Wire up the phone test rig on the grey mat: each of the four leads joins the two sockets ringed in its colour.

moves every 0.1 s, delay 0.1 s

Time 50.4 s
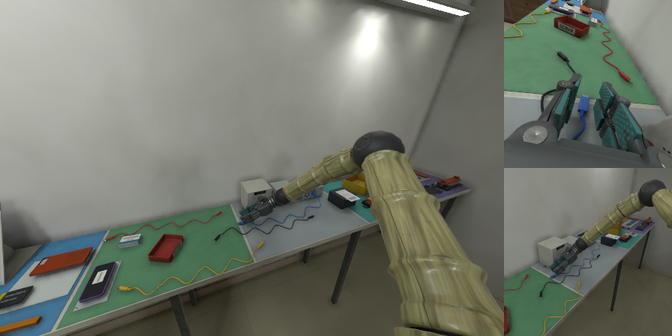C525 R488649424412545486485500599032e581538358

R499503500
R499507500500501500500
R499510500
R499511500
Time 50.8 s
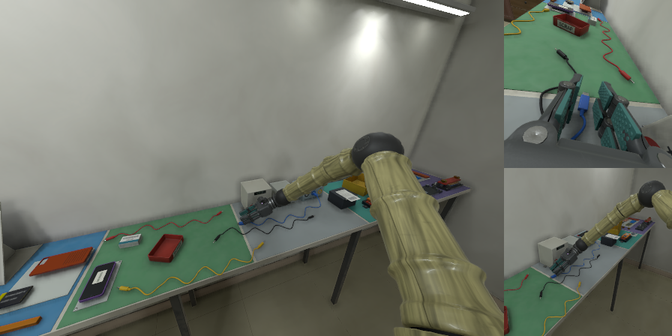C525 R488651424411545487486500599029e582539358

R499509500
R499505500500500500497
hold
hold
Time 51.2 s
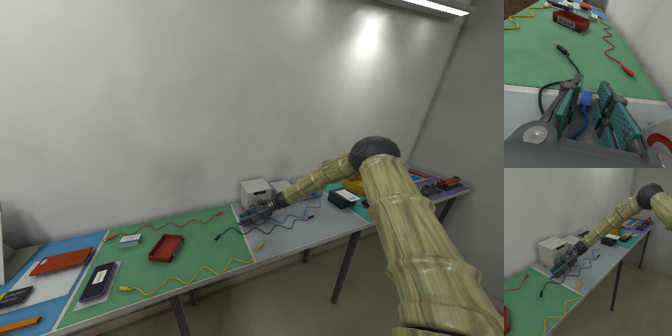C525 R487654424411545487486500599026e581542359

R500501500500500500474
hold
hold
hold
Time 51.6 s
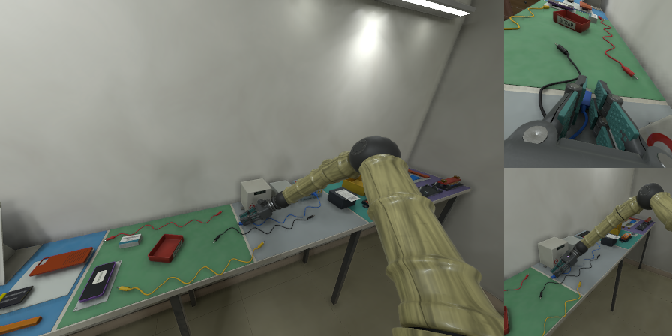C525 R487654424411544487486500599016e581542359

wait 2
R499495500
R500488501500501499500
R505480501500505498500
R510475500500510496500
R517477500499516494500
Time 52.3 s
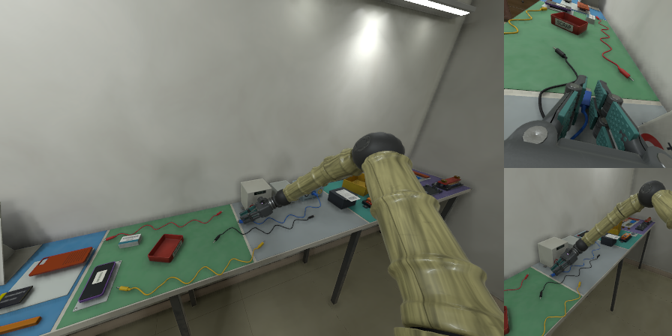C525 R488649425412546490489500599016e583538357

R522482501498521492500
R525487502498524491500
R526490502499524491500
R526492502499525492500
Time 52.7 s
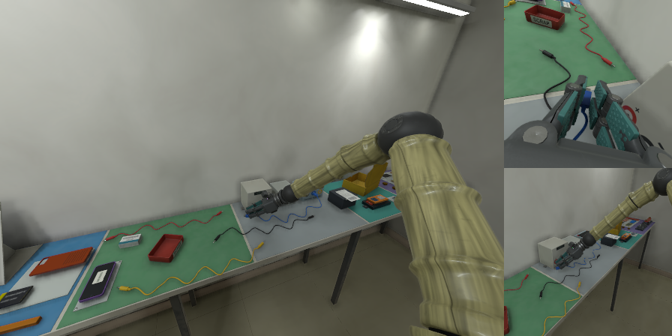C525 R497642425418555514518502598016e591524347

R526494502500525494500
R521497501501520497500e547514484
R515501500501514499500
R511502500501511500500
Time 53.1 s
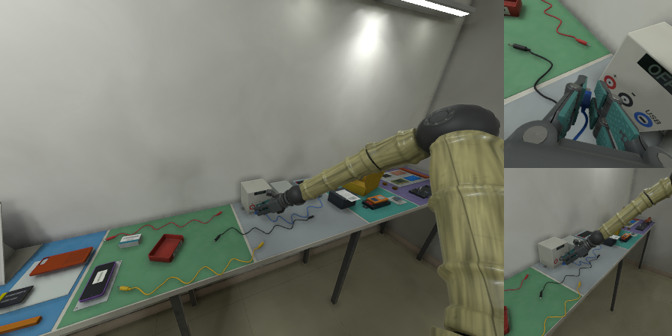C525 R508639426432562540550500586016e607522338

R510501500501510501500e559559489
R513500500502511501500e556566487
R515501501503513502500e549567486
R516500503504514503500e539560486
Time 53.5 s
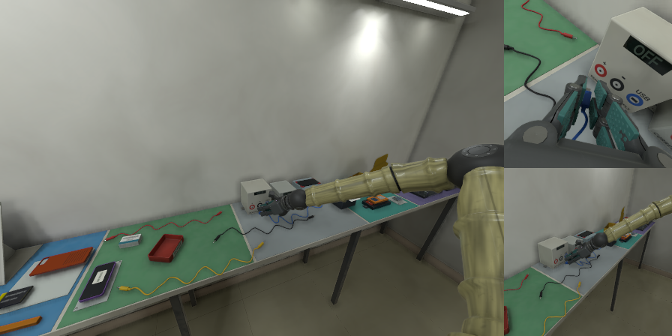C525 R512640426440561551564499577016e630544333

R516501502505514503500e527547488
R518504501506517504500e521540489
R521505501507521506500e519539489
R521505501507521506500
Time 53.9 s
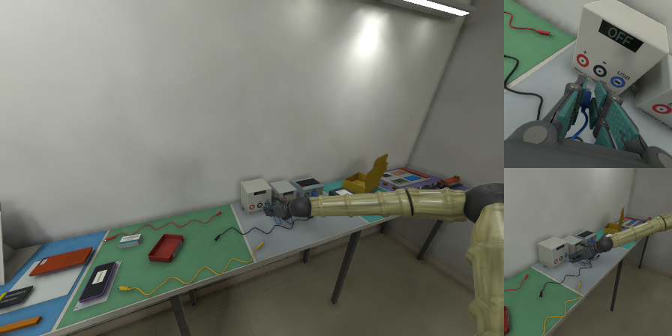C525 R520641426451555567580497560016e643565328

R518505501506518505500
R512504500505512504500
R506502499503507502500
R503501499501504501500
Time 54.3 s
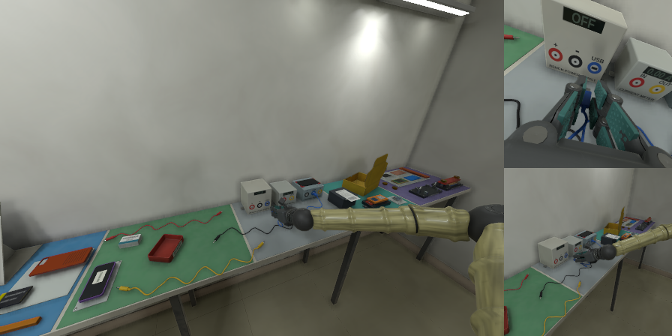C525 R528643427467546582593500538016e647577325

hold
hold
hold
hold
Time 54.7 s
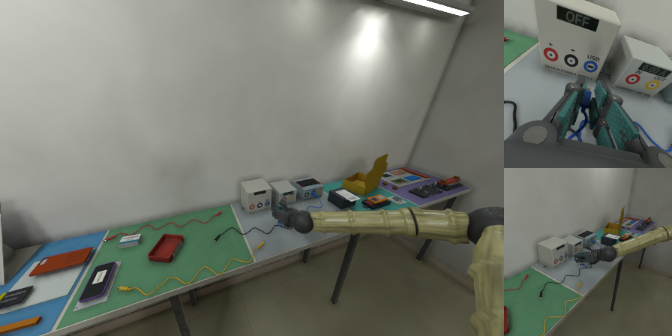C525 R529643427469545584594500534016e647578325

R498500504
R496500509
R493500516
R490500521500499500500
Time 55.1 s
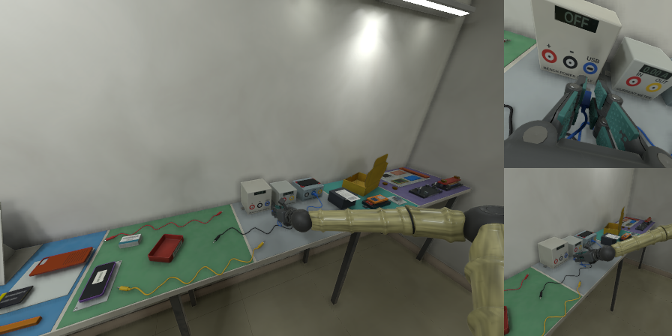C525 R528643431469545584594500534016e645578328

R490500523
R491500521
R493499516
R495499512
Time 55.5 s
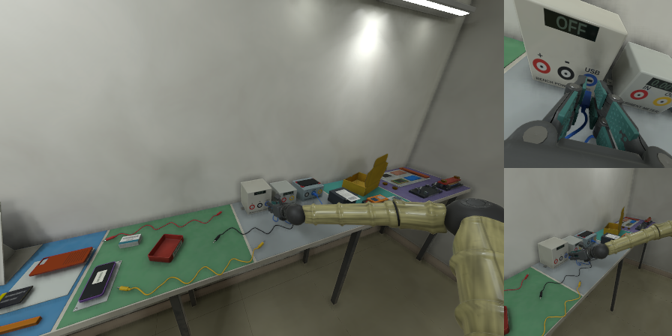C525 R524644440468545584594500535016e639577333

R496499508
R497499505
R498499505
R498499505
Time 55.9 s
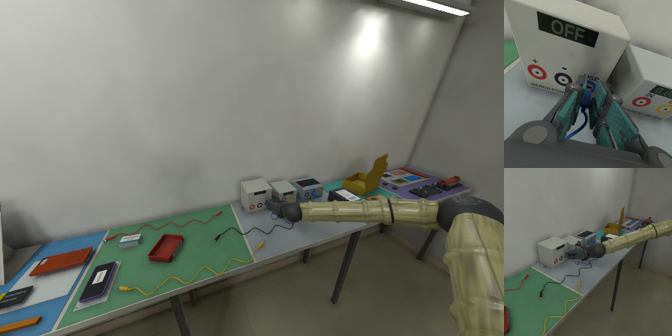C525 R523643443468545584594500535016e637576335

R498500503
R498500502
hold
hold
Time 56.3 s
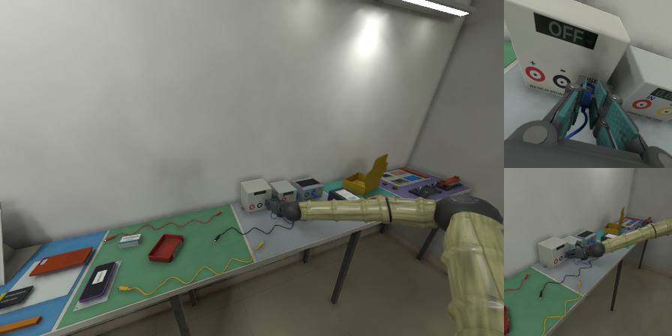C525 R523643444469545584594500535016e636576336

hold
R498500504501500500500
R497500506
R496500507502500500500
R497501507
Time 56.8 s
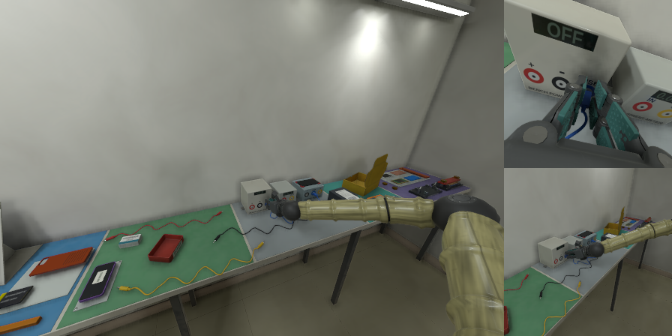C525 R522643445469545584594500535016e636576337

R496501508503499501500
R496501510
R496501511503500501500
R497501509
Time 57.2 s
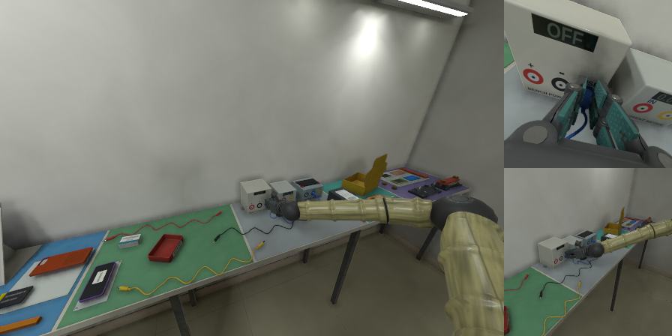C525 R521643446468544584593500536016e635577338

R498501503501500500500
R501500498499500500500
R501500497499500500500
R500500497
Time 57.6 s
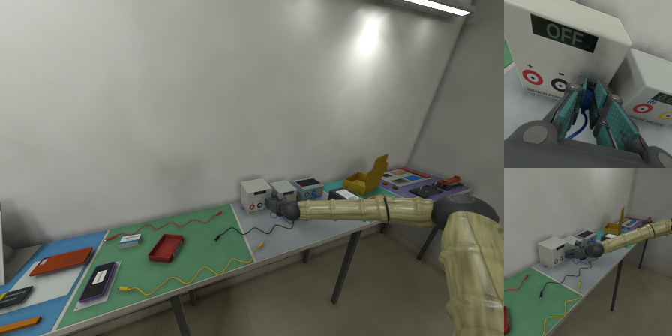C525 R522643445469544584594500535016e636576337

hold
R500500497
R500500497499499500513
R499500498
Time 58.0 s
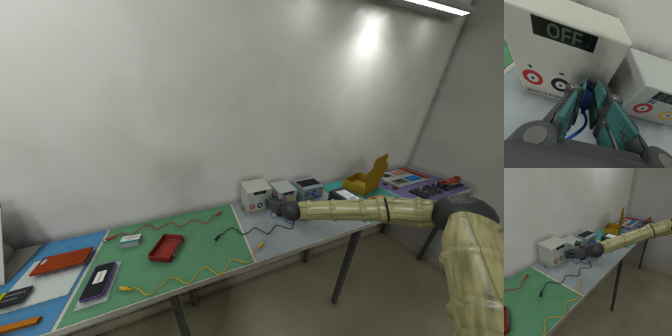C525 R522643445468544584594500535016e636577337

R499499499
R501497497499500499500
R504493492498501499500
R509486485496503499500
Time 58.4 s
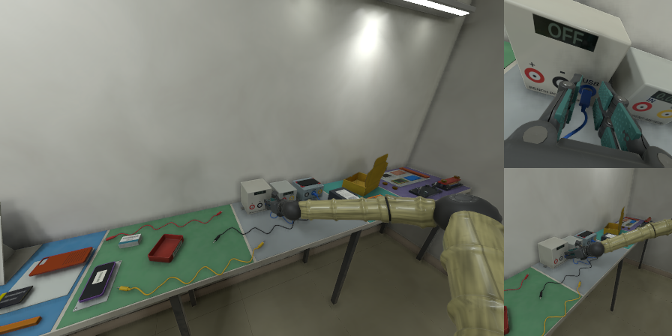C525 R523642443469546583594500535029e637575335

R514483480494506499500
R521485483493513499503
R527491490492520499503
R528495495492523499500
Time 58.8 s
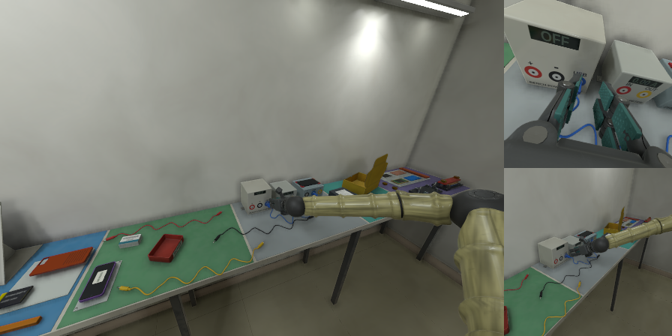C525 R530637437481553583598501522032e640570332

R529498497492524500500
R529499498494525500500
R530501499495526499500
R529503499497526498500
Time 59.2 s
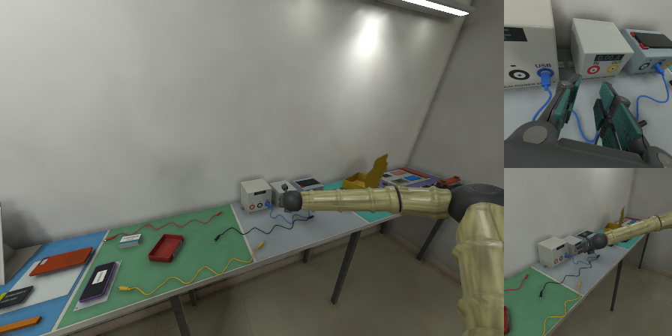C525 R543636436509561579599502487032e638566333

R529505499499526498500
R530508498501526497500
R530510499502526496500
R529512499504526495500e483510516
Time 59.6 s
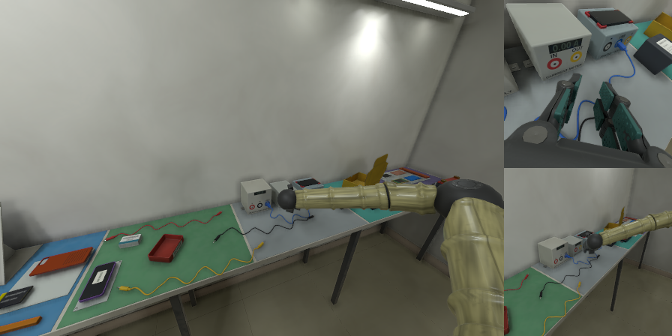C525 R556639435539561569587499451032e633565338

R527513499506525494500e481511517
R527515498507524494500
R526513498507523494500
R523512498506520494500
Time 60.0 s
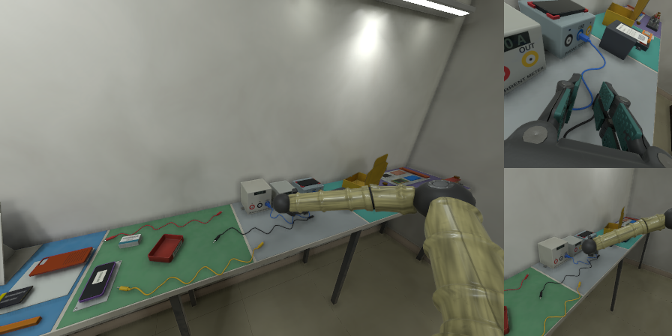C525 R570645434568551552561498421032e625570345

R518510499505517495500
R512507499503512497500
R507504499502507498500
hold
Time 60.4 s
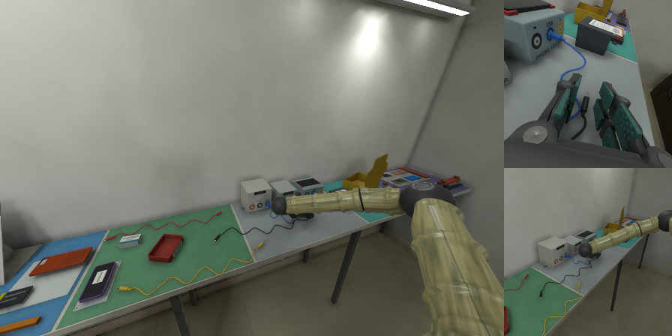C525 R575648434579545541547500412032e621573348

hold
R500499500
hold
R500500500500500500496
R502501501
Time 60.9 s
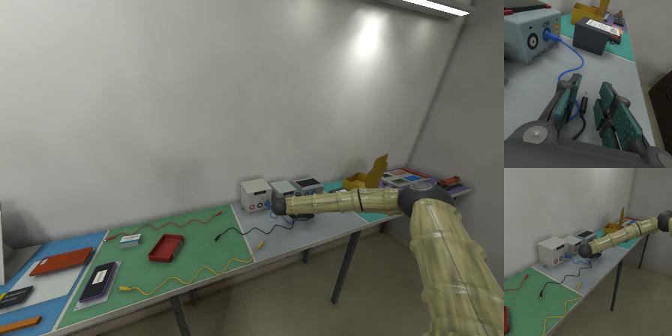C525 R576649434580545541545500411032e620574349

R504502501500500500494
R506505502
R506508502
R504508502
